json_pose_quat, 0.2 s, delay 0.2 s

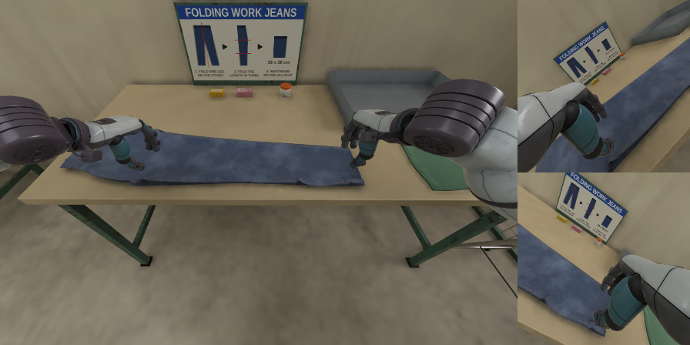R 627 -251 949, 16 0 -99, 99 -1 16, 46, tips 21 25 153, 30 91 155, 6 91 155. L 642 320 923, 20 -4 -98, -95 25 -20, 47, tips 21 -25 153, 30 -92 155, 6 -92 154. Base. Head 0 49. Camera 235 0 1311, 66 0 -75, 0 -100 0
{"right": {"position": [0.627, -0.251, 0.949], "rotation": [0.058, 0.707, 0.703, 0.055], "gripper": 0.046, "thumb": [0.021, 0.025, 0.153], "index": [0.030, 0.091, 0.155], "middle": [0.006, 0.091, 0.155]}, "left": {"position": [0.642, 0.320, 0.923], "rotation": [0.066, -0.606, 0.789, -0.078], "gripper": 0.047, "thumb": [0.021, -0.025, 0.153], "index": [0.030, -0.092, 0.155], "middle": [0.006, -0.092, 0.154]}, "base": [0.000, 0.000, 0.000], "head": [0.001, 0.849]}

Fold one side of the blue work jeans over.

{"right": {"position": [0.626, -0.337, 0.964], "rotation": [0.032, 0.708, 0.705, 0.031], "gripper": 0.050, "thumb": [0.021, 0.023, 0.153], "index": [0.030, 0.093, 0.155], "middle": [0.006, 0.093, 0.155]}, "left": {"position": [0.649, 0.292, 0.932], "rotation": [0.043, -0.572, 0.817, -0.056], "gripper": 0.051, "thumb": [0.021, -0.023, 0.153], "index": [0.030, -0.094, 0.155], "middle": [0.006, -0.095, 0.154]}}
